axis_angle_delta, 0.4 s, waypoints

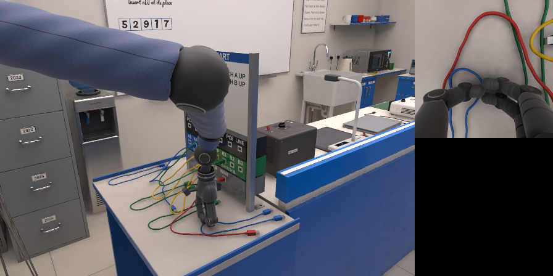R 725 -290 805, 0 0 -100, 32 95 0, 0, tips 0 -9 158, 15 6 160, -15 6 159. Base. Camera 182 -1051 1464, 55 76 -34, 80 -59 -2

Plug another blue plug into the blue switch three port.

position: -3.6 -1.2 2.9; rotation: 0.01 0.00 1.00 8.0; thumb: 0.0 1.1 -0.7; index: 0.0 -0.9 -0.5; middle: 0.0 -0.8 -0.5
base: 0.0 0.0 0.0
